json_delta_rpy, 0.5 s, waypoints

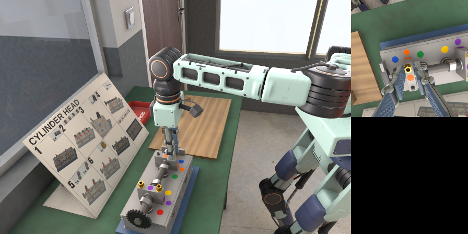R 564 153 143, 0 0 -100, 25 97 0, 22. Base. Camera 532 778 688, 2 -83 -56, -100 1 -6

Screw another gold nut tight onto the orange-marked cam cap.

{"arm": {"position": {"x": -0.3, "y": -0.5, "z": 0.1}, "rotation": {"roll": -0.2, "pitch": 0.0, "yaw": 57.2}}, "base": {"forward": -0.1, "left": 0.0, "turn_left": 0.0}}
